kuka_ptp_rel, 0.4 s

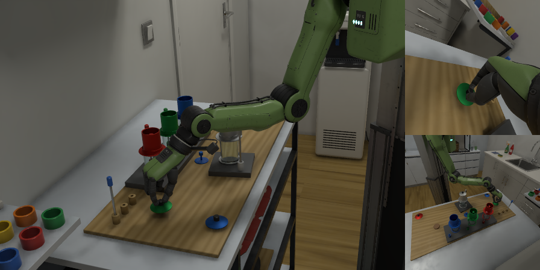R joints 19 1 81 -57 -7, 617 -174 60, 11 -10 -99, 99 9 10, 3, tips 14 33 124, 16 58 126, 7 44 69, -10 40 61. Torso joints 845. Base. Camera 959 793 709, -40 -81 -42, -88 47 -6

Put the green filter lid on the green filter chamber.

PTP_REL {A1 -6.48, A2 6.85, A3 19.10, A4 -13.33, A5 10.01}
GRIP(0.1)
SET_thumb({thumb_x -0.1, thumb_y 1.1, thumb_z -0.2})
SET_middle({middle_x 0.0, middle_y 0.2, middle_z -3.0})
SET_ring({ring_x 0.0, ring_y 0.5, ring_z -1.6})
